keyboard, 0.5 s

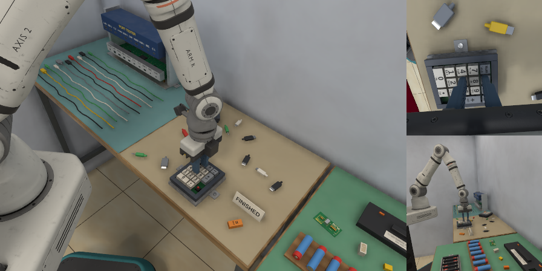R 16 611 513, 0 100 0, 68 0 74, 25. Base. Camera 1479, 3 69 72, 100 -4 0

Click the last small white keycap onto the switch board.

> r6 x25
